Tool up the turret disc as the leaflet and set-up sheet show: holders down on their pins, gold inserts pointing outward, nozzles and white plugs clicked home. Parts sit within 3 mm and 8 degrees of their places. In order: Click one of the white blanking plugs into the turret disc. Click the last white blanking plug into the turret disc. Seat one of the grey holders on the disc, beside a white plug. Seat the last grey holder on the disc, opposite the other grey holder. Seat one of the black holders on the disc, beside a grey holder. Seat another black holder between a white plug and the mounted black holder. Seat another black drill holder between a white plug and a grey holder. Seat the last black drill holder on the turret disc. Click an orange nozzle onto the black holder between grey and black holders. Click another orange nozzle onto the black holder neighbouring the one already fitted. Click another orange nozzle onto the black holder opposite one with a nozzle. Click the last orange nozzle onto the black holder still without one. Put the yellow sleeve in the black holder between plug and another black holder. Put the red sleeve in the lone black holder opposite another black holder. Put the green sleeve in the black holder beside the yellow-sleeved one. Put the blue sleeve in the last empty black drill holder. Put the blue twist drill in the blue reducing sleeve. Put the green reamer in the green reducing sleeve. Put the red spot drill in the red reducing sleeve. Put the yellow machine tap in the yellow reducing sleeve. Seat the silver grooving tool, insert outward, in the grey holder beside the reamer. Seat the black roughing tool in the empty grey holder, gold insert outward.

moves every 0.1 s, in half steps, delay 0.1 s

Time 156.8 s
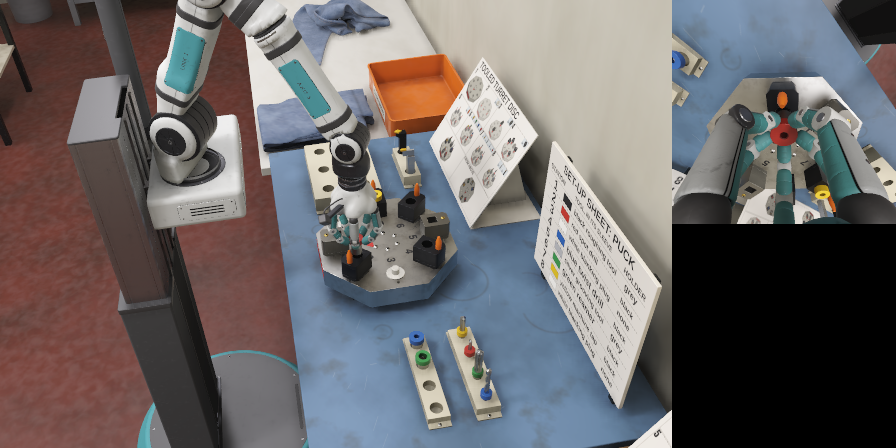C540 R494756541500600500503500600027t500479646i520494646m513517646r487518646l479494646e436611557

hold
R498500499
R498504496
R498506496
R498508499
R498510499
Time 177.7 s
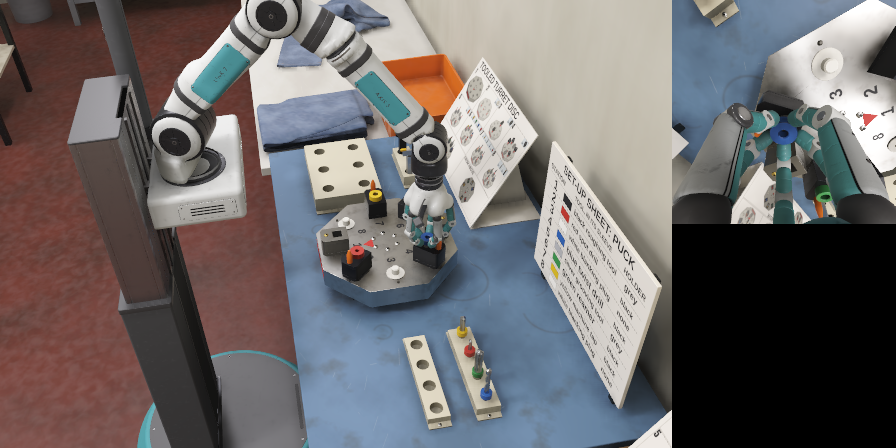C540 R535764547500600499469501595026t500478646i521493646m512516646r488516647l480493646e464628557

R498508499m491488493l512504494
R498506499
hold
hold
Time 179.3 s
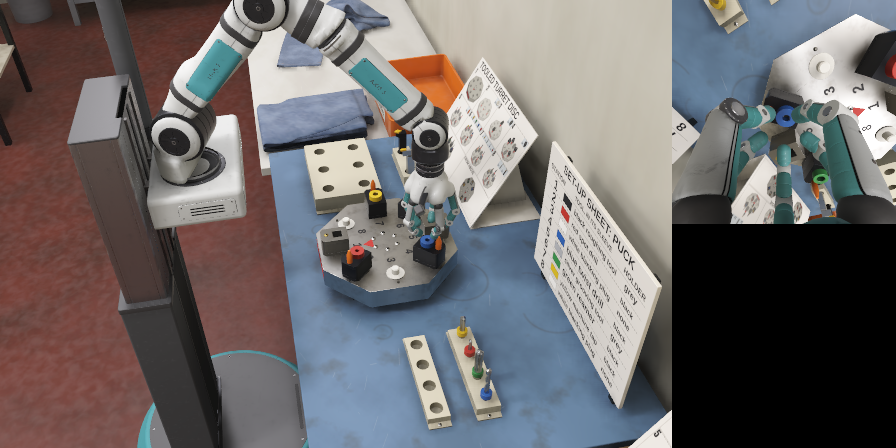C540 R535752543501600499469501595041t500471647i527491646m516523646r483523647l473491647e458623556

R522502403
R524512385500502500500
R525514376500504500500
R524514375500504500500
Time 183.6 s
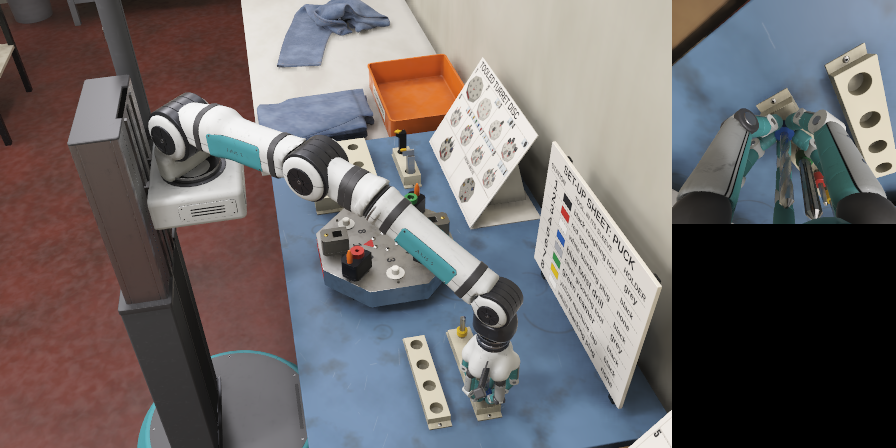C540 R555789459500600500475500597017t500484646i516495646m510514646r490513646l485495646e477689514

R498478503
R498458503
R497434505
R493416510
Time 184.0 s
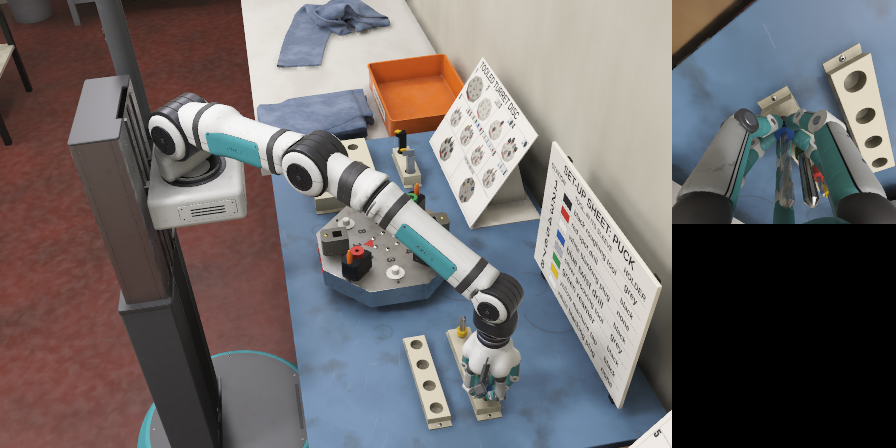C540 R555783459500600500475500597017t500484646i516495646m510514646r490513646l485495646e477682515

R487404525
R477402543500498500500
R462414559
R449432569500498500500
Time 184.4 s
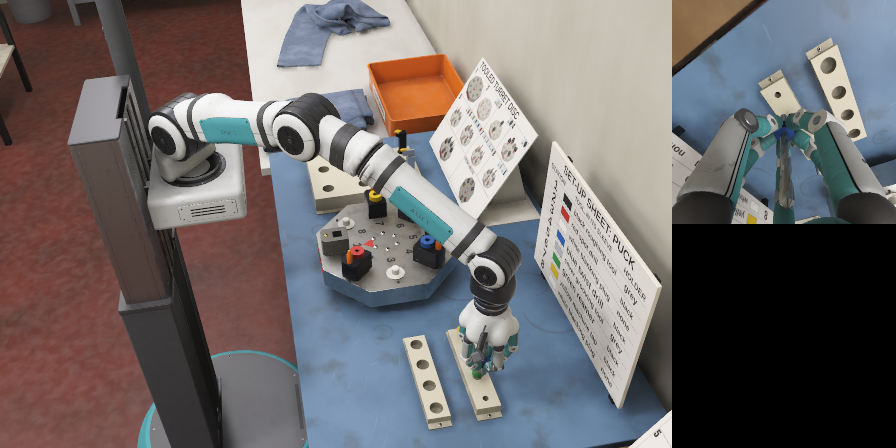C540 R552764465500600500474500597017t500484646i516495646m510514646r490513646l485495646e472658520

R444450580
R447462590502498501500
R449474604502496501500
R453482613
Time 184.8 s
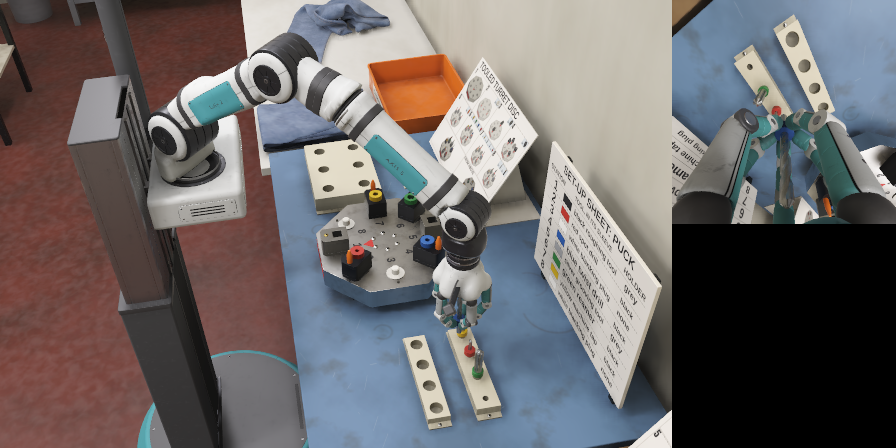C540 R540754483501600500473500596017t500484646i516495646m510514646r490513646l485495646e464637531

R461486622500496503500
R471486626
R482488627502498501500
R491490625502498501500
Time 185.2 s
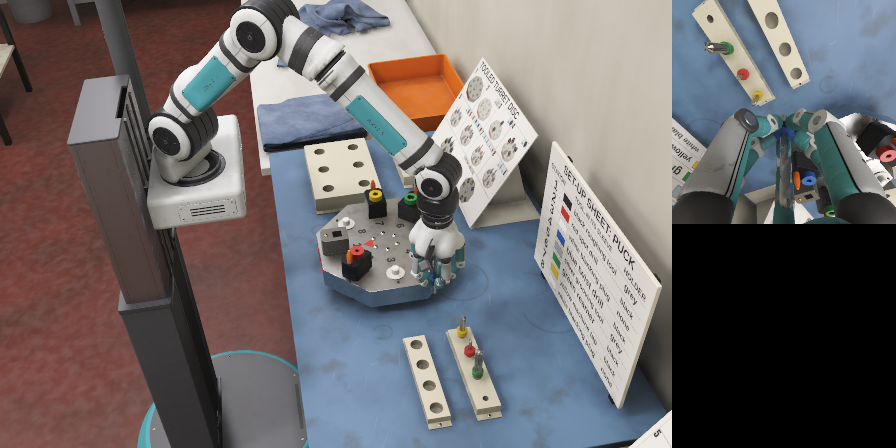C540 R532751509500600499471500596017t500484646i516495646m510514646r490513646l485495646e458626544

R500492615502496501500
R507494602
R511498593
R513502590
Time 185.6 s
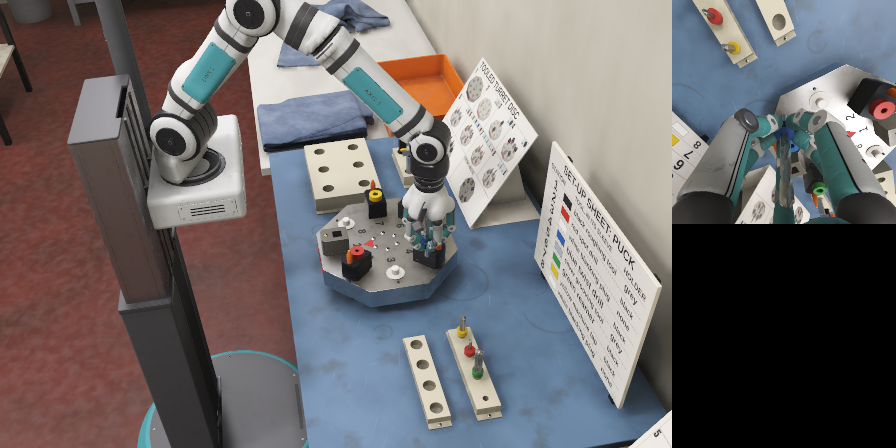C540 R533750534500600500469500595017t500484646i516495646m510514646r490513646l485495646e457623554

R508510572m492485491r511487491l515505492
R501514547
R498510520
hold
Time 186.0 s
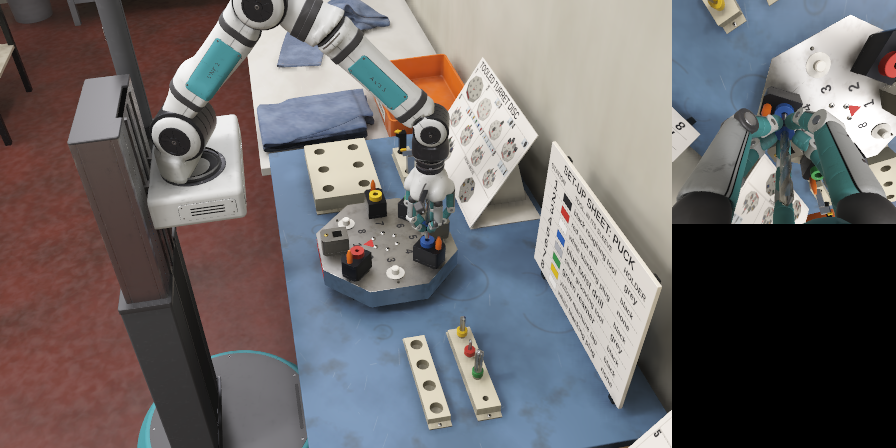C540 R534753547499600500469500595017t500484646i516494646m510515646r490513646l485495646e458623558

hold
R498498499i484508490m493484490l514505491
hold
hold
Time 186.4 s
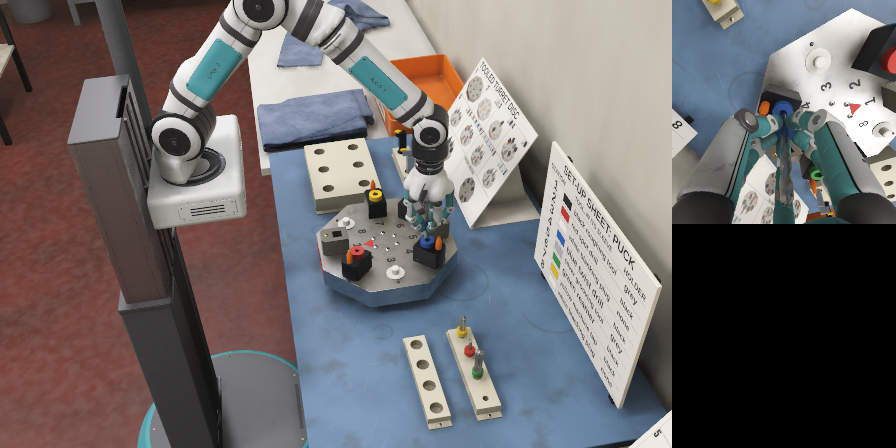C540 R534753547499600500469500595017t500484646i516494647m510515646r490513646l485496646e459623558

hold
R498500496
hold
R498498499
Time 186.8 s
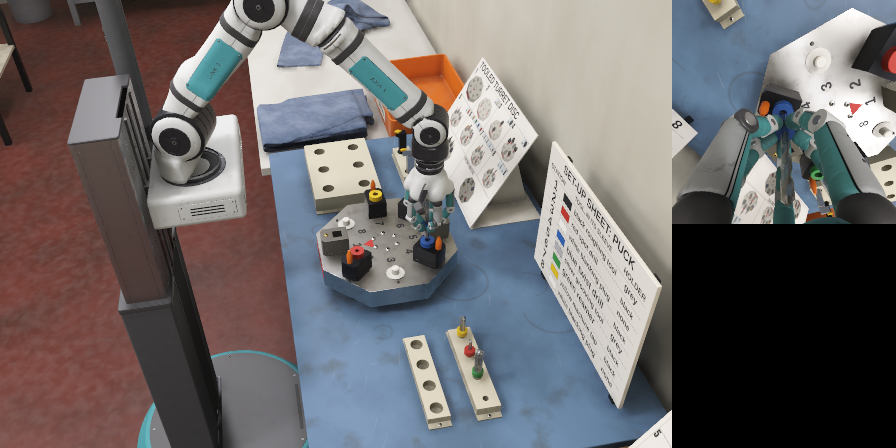C540 R534753547499600500469500595017t500484646i516494647m510515646r490513646l485496646e459623558

hold
Ri484509490r511488491l514504492
R498500499
R500502497502500501500
R502506497
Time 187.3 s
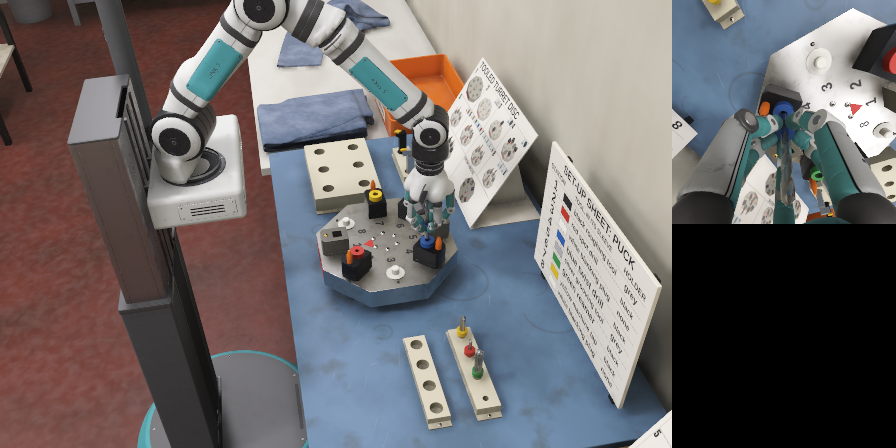C540 R535754547499600501469499595017t500484646i516494647m510515646r490513646l485496646e459624558

R500508497
R498508499
R498508499i484510490m493483490l513504493
R498508499
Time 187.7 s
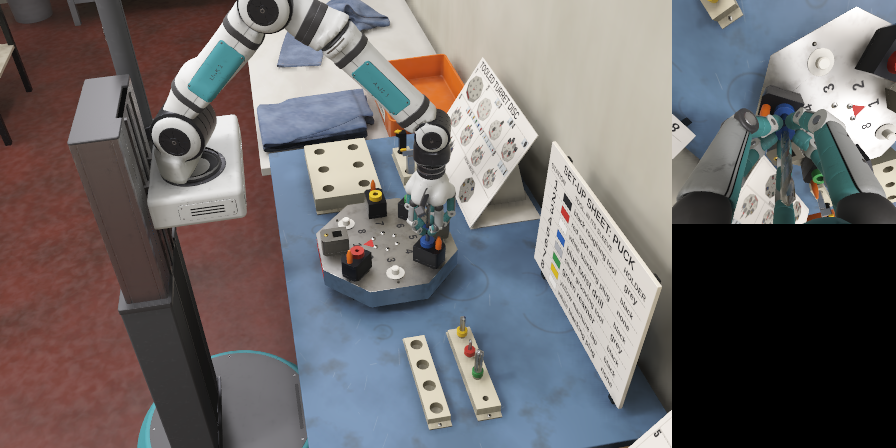C540 R535756547499600501469499595017t500484646i516494647m510515646r490513646l485496646e461625557

R496508499
R496508499
R498508499
R498508499
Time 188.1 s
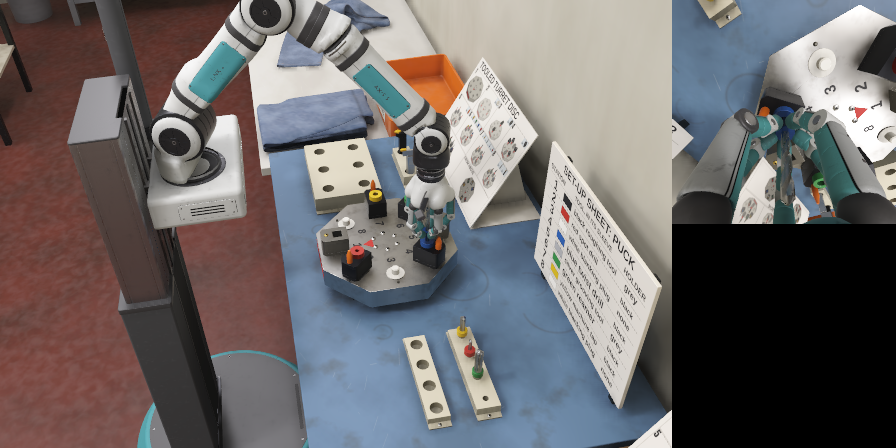C540 R535758547499600501469499595017t500484646i516494647m510514646r490513646l485496646e462626557

R498510499
R498510499i484511489l513503493
R498508499
R497506500
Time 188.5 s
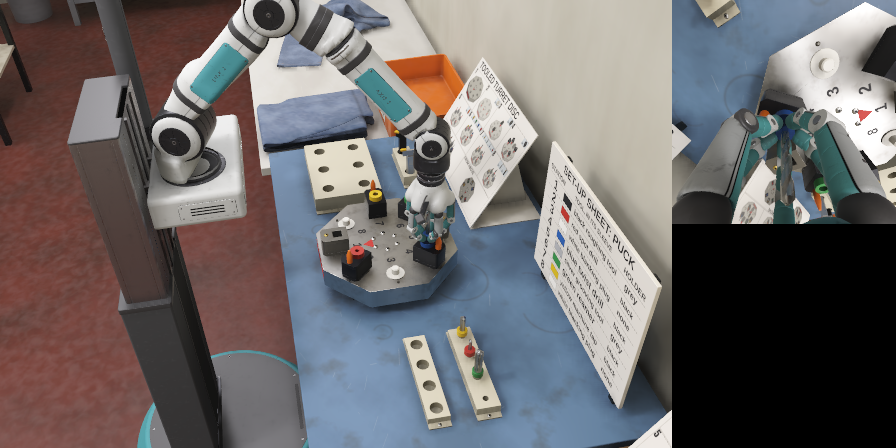C540 R535761547499600501469499595017t500484646i516494647m510514646r490513646l485495646e463627557

R497508500
R498506499
R498502499
hold
hold
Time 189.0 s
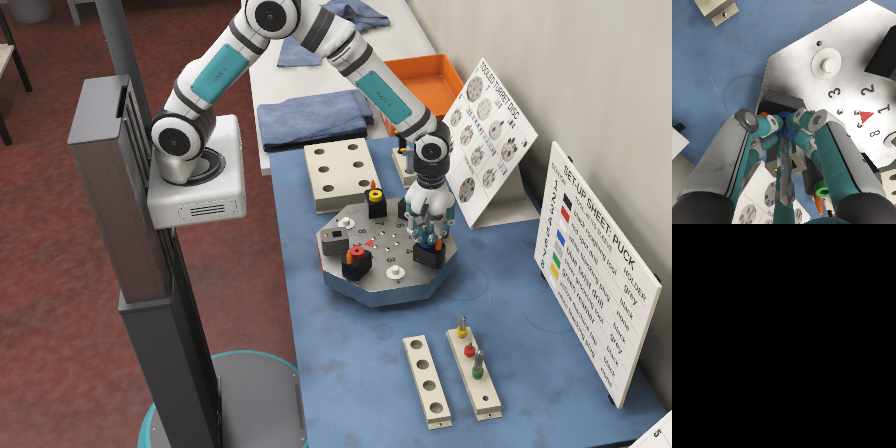C540 R535762547499600501469499595019t500483647i517494647m511516647r490514647l485495647e464628557

Rt500506497i491506495m496490495r506493496l507502497
Rt500501500i499501500m500499500r501499500l501500500
R498500499t500499500i501500500m500501500r500501500l499500500
Rr500501500
R497498500t500499499i500500499m500500499r500501499l499500499
R497494500i501500499m501500499r499501499
R498476499t500495499i504499499m503503499r497503499l496498499
R497458498t500493500i507498499m505505499r496505499l493497500
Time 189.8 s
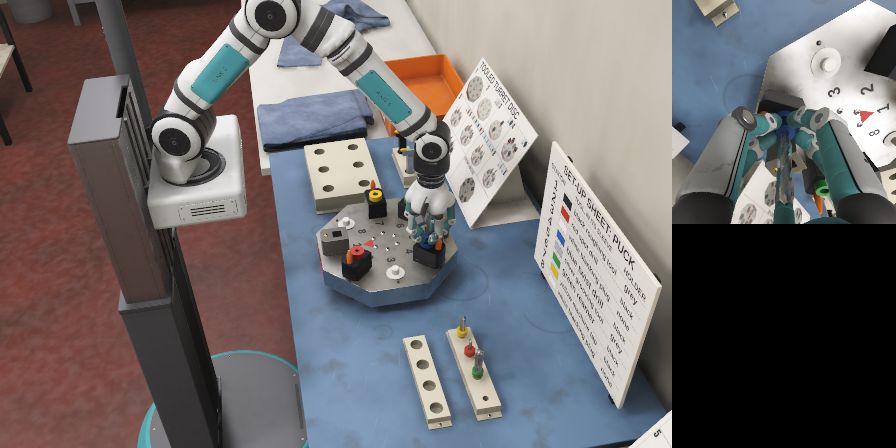C540 R535760547499600501469499595023t500481646i519493646m512517646r489516646l483495646e463627557

R499440492t500494501i505499500m503504500r496504500
R501436481r498503501
R508456457m500500501
R514486432
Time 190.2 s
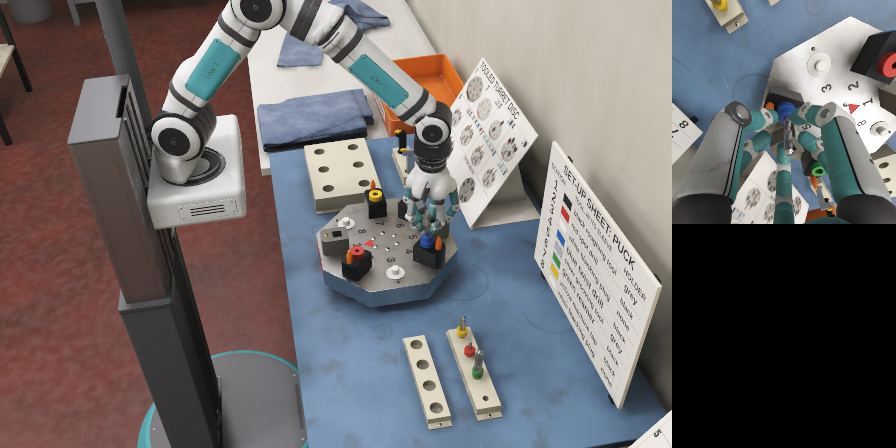C540 R536748542499600501469499595034t500475647i524492646m515521646r485520647l477492646e457623556

R520508404
R526518386l500500501
R526522379
R524522378
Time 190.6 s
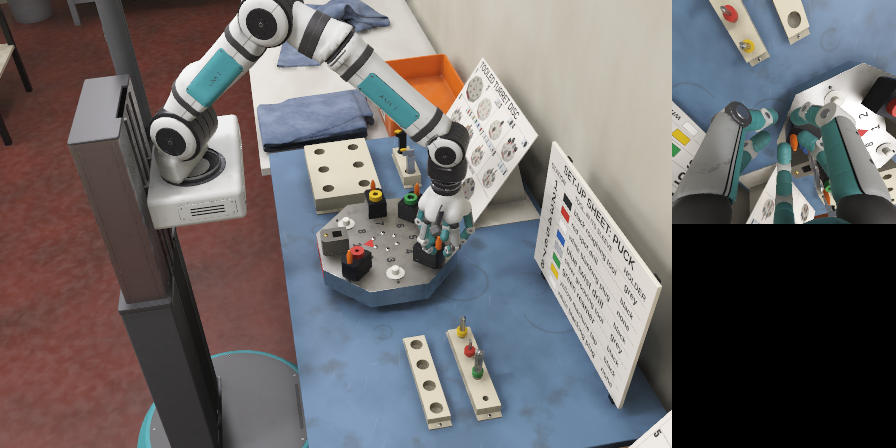C540 R542752520499600501469498595034t500475647i524492646m515520647r485520647l476492647e464630546

R524522378
R526522379497500498500
R526522379
R524522382
